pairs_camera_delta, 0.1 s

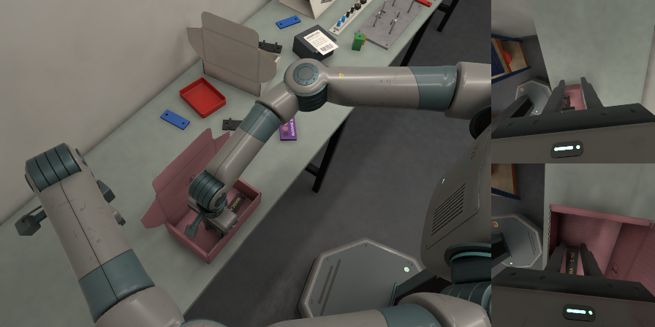R -86 192 1057, -1 51 86, -79 -53 31, 38. L -276 146 763, -1 51 86, -79 -53 31, 40. Base. Camera 1825, 1 -51 -86

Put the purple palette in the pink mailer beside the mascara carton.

R: position x=+0 y=-4 z=-6 | L: position x=+0 y=+0 z=+0 | base forward=+0 left=+0 turn_left=+0.0
